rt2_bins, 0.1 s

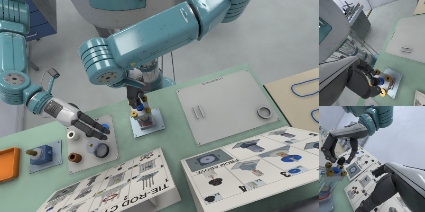R 524 -1 203, 4 47 -88, 44 78 44, 96, tips 15 -12 123, 21 106 124, 4 106 125. L 426 103 202, 32 -2 -95, 95 -1 32, 33, tips 15 -23 124, 24 -71 125, 6 -70 125. Base. Camera 658 256 669, -42 -15 -90, -14 99 -10

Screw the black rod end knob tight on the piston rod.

0 128 128 128 128 128 128 0 128 128 128 128 128 128 128 128 128 128 127 128 129 127 140 171 128 128 128 128 128 128 128 128 128 128 128 128
